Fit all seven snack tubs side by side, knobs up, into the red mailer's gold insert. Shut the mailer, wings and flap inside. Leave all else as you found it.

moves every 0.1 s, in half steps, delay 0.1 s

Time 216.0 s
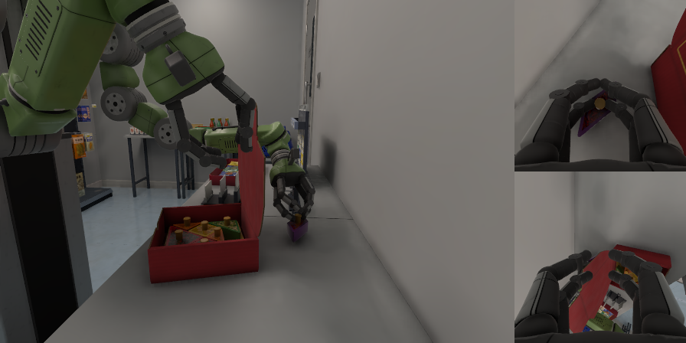C513 R489514346544585530415550483024t518480646i518520647m482520647r482480646e407507356 L526563412522566428404500471000t518506646i518493646m482486647r482515646e434520464

L590486523500490500500
L590494523500480500500
L578504521500472500500
L562510516500468498500
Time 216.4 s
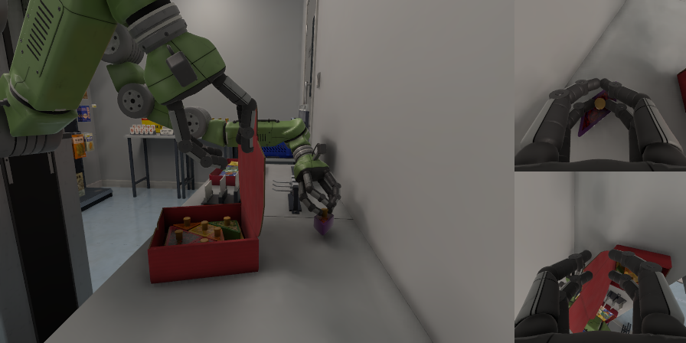C513 R490514346544585530415550483024t518480646i518520647m482520647r482480646e407507356 L545561416528565430407499463000t518506646i518493646m482486647r482515646e449512465

L539522511502472498500
L520528506502482498500
L507522503
L500510500500496500500
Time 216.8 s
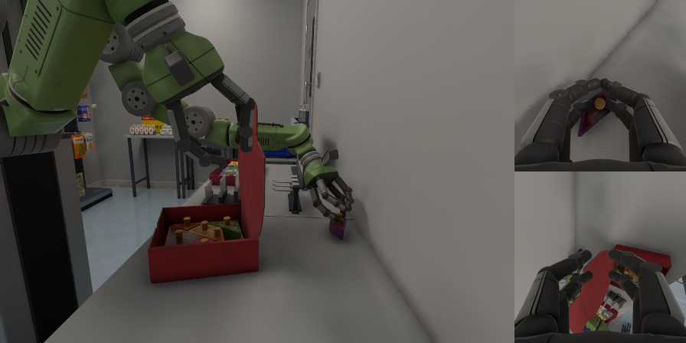C513 R489514346544585530415550483024t518480646i518520647m482520647r482480646e407507356 L553566419539566435414500449000t518506646i518493646m482486647r482515647e453511464

hold
hold
hold
hold
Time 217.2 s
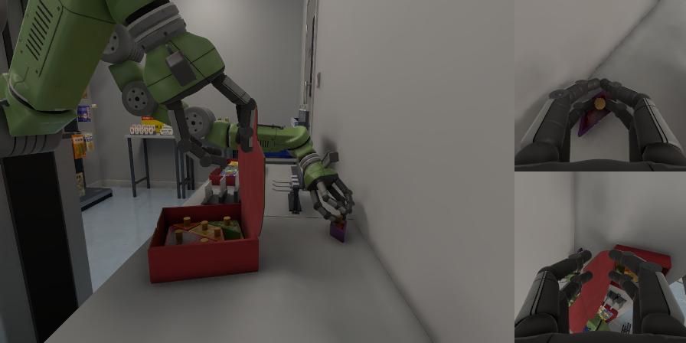C513 R489514346544585530415550483024t518480646i518520647m482520647r482480646e407507356 L553566418539566436415500448000t518506646i518493646m482486647r482515646e452512464

L496496503
hold
hold
hold
hold
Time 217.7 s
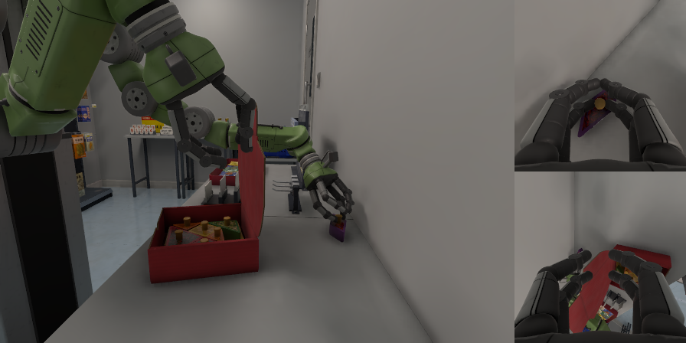C513 R489514346544585530415550483024t518480646i518520647m482520647r482480646e407507356 L553566419539566436415500448000t518506646i518493646m482486647r482515646e452512464

hold
hold
hold
hold
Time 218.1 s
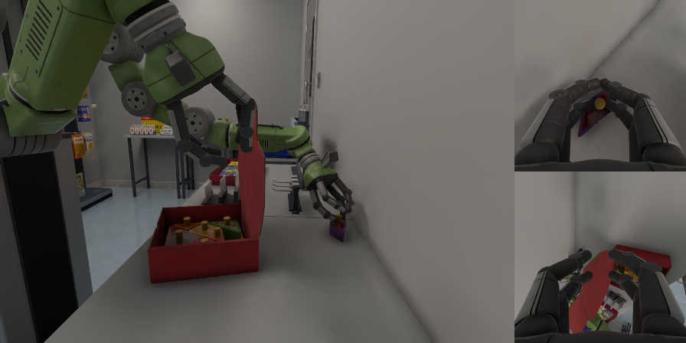C513 R489514346544585530415550483024t518480646i518520647m482520647r482480646e407507356 L553566419539566436415500448000t518506646i518493646m482486647r482515646e452512464

hold
hold
hold
Lt500499499i500502499m500504498r500496498
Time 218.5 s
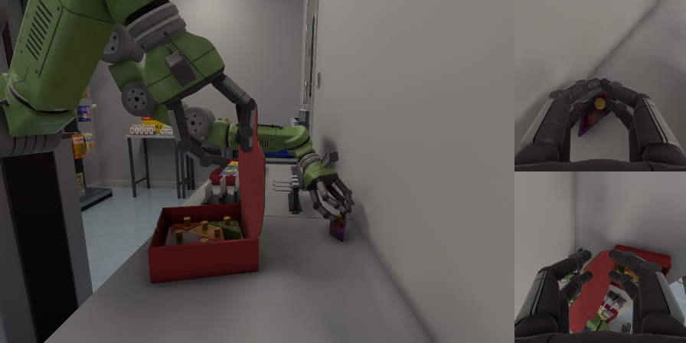C513 R489514346544585530415550483024t518480646i518520647m482520647r482480646e407507356 L553566419539566436415500448000t518506646i518493646m482486647r482515646e452512464

Lt500505500i500497500m500501499r500499499
Lt500511501i500490501m500496500r500504500
Lt500513501i500488501m500495500r500505500
Lm500495500r500505500
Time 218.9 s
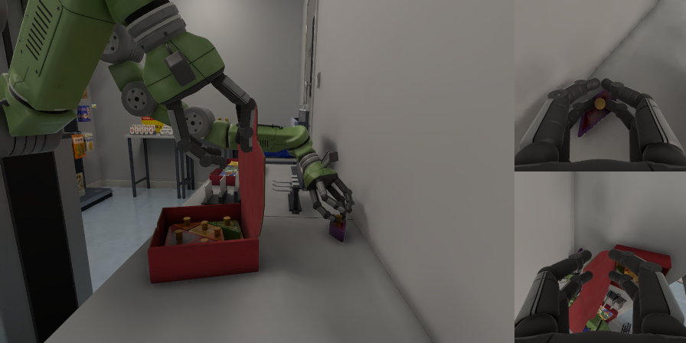C513 R489514346544585530415550483024t518480646i518520647m482520647r482480646e407507356 L553566419539566436415500448004t518511646i518490646m482484646r482516646e452512464

Li500494500r500503500
hold
L498498500
L498492500
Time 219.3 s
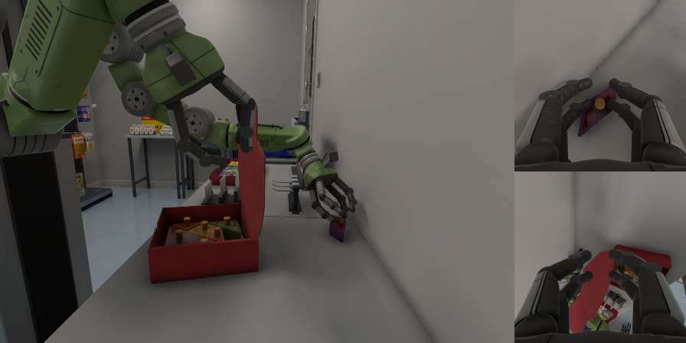C513 R489514346544585530415550483024t518480646i518520647m482520647r482480646e407507356 L553566419539566436415500448024t518520647i518480647m482480646r482520646e452512464

L498478500
L498464500
L498452498498500498500
L503454495
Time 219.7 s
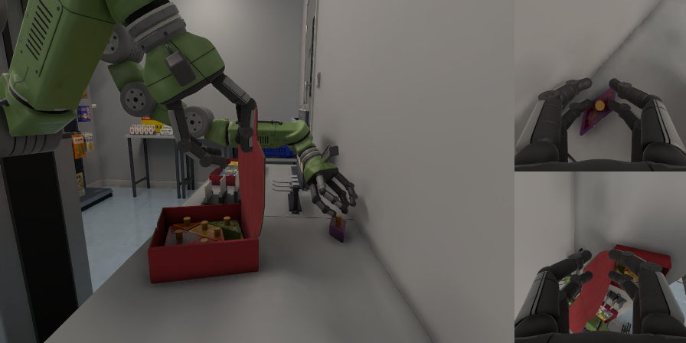C513 R489514346544585530415550483024t518480646i518520647m482520647r482480646e407507356 L553561419540566436415500448024t518520647i518480647m482480646r482520646e452511464

L509476492500500500500
L507498495502500502500
L495514505
L488514511
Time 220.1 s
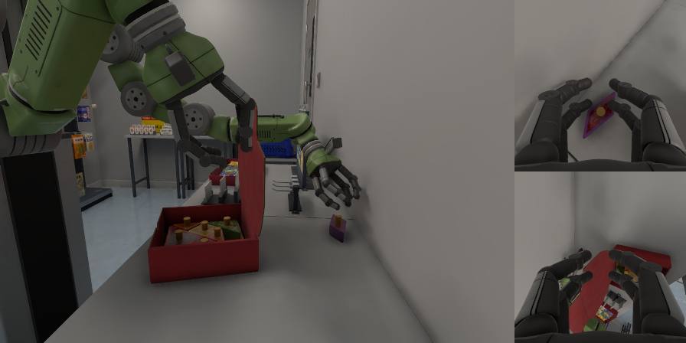C513 R489514346544585530415550483024t518480646i518520647m482520647r482480646e407507356 L555557418539566436415500448024t518520647i518480647m482480646r482520646e453509464

L489508508
hold
hold
hold
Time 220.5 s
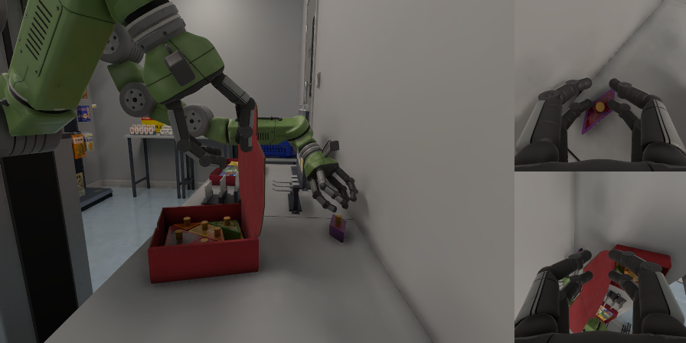C513 R489514346544585530415550483024t518480646i518520647m482520647r482480646e407507356 L553559419540566436415500448024t518520647i518480647m482480646r482520646e452510464

hold
L496514501
L496528499
L496534499
L498526500
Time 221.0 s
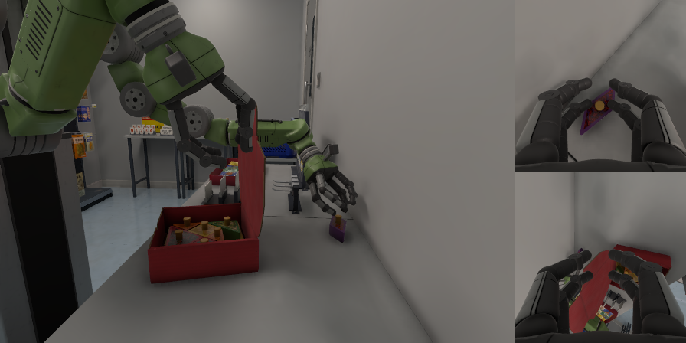C513 R489514346544585530415550483024t518480646i518520647m482520647r482480646e407507356 L553563419539566436415500448024t518520647i518480647m482480646r482520646e452511464

L498518502
hold
hold
hold
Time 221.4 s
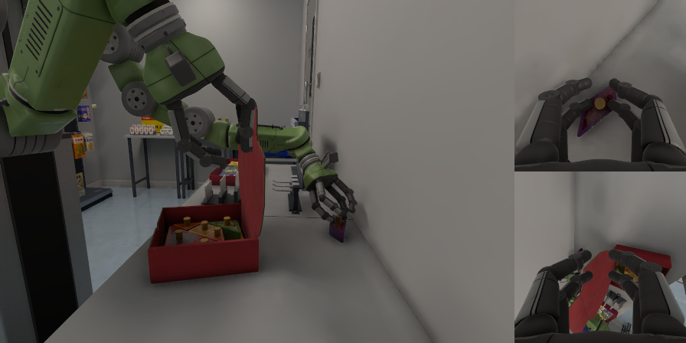C513 R489514346544585530415550483024t518480646i518520647m482520647r482480646e407507356 L553567419539566436415500448024t518520647i518480647m482480646r482520646e452512464

Lt500495500i500505500m500504500r500496500
hold
Lt500495500m500504500r500496500
Lt500495500i500505500m500504500r500495500
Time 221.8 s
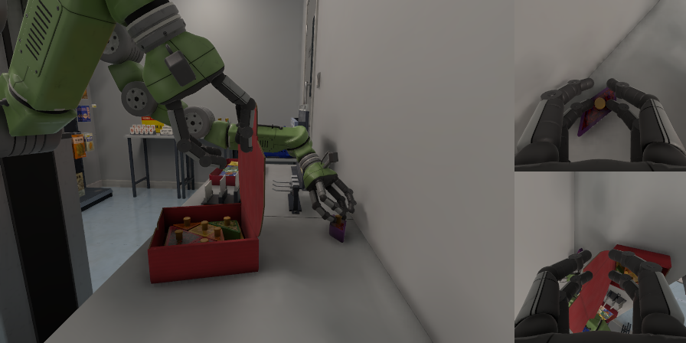C513 R489514346544585530415550483024t518480646i518520647m482520647r482480646e407507356 L553567419539566436415500448016t518516647i518484647m482483646r482517646e452512464

Lt500495500i500505500m500504500
Lt500495500i500505500m500504500r500495500
Lt500495500i500505500m500499500r500501500
Lt500495500i500505500m500499500r500501500
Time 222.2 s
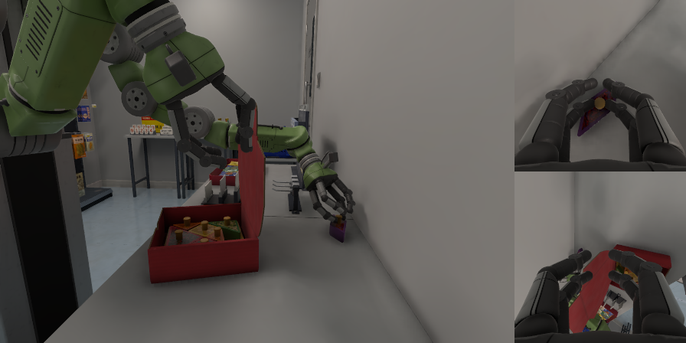C513 R489514346544585530415550483024t518480646i518520647m482520647r482480646e407507356 L553567419539566436415500448007t518511647i518488647m482485647r482515647e452512464

Lt500495500i500505500
Li500505500
Lt500497498i500505498m500506498r500493498
Lt500494497i500509496m500511497r500489497
L494490499t500496498i500506497m500507498r500492498
